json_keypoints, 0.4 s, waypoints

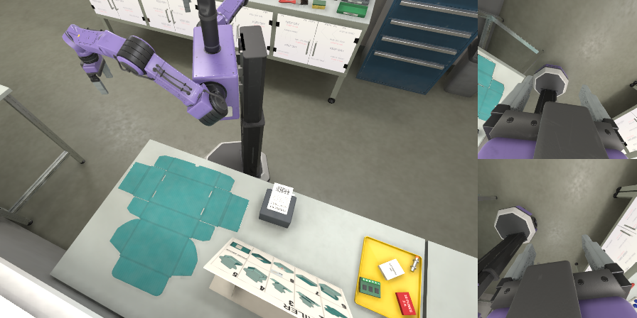R 187 -594 250, 0 0 -100, 0 -100 0, 94. L 535 -12 235, 0 0 -100, 0 -100 0, 94. Base. Camera 2 866 958, -2 -51 -86, -100 8 -2
{"right": {"points": [187.3, -594.4, 369.8, 187.3, -537.4, 249.8, 187.3, -651.4, 249.8]}, "left": {"points": [534.6, -11.5, 354.9, 534.6, -68.5, 234.9, 534.6, 45.5, 234.9]}, "base": [0.0, 0.0, 0.000]}

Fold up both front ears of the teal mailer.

{"right": {"points": [188.2, -594.0, 369.6, 188.2, -537.1, 249.5, 188.2, -651.1, 249.6]}, "left": {"points": [535.1, -10.5, 354.7, 535.2, -67.5, 234.8, 535.2, 46.5, 234.7]}, "base": [-1.0, -0.2, 0.246]}
